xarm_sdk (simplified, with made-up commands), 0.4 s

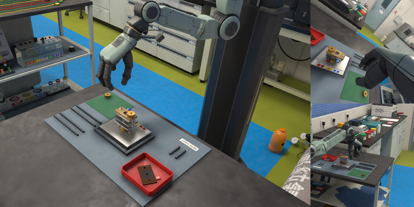R 527 -105 134, 0 0 -100, 99 -15 0, 36, tips 19 29 149, 30 84 150, 8 84 150, -13 48 79. Base. Camera 1066 584 641, -61 -57 -56, -71 70 8
arm.set_servo_cartesian([526.8, -104.7, 134.4, -179.9, -0.2, 81.2])
arm.set_gripper_position(266)
arm.move_thumb(19.5, 28.6, 148.7)
arm.move_index(30.4, 84.0, 149.7)
arm.move_middle(8.1, 83.5, 149.6)
arm.move_ring(-13.5, 48.0, 79.5)
base.move(0.0, 0.0, 0.0)

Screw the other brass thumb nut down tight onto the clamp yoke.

arm.set_servo_cartesian([509.7, -151.9, 116.2, -179.6, -0.1, 103.0])
arm.set_gripper_position(268)
arm.move_thumb(19.4, 28.0, 148.2)
arm.move_index(30.3, 83.9, 149.7)
arm.move_middle(8.0, 83.7, 149.5)
arm.move_ring(-13.5, 48.1, 79.0)
base.move(-0.2, 0.0, 0.0)
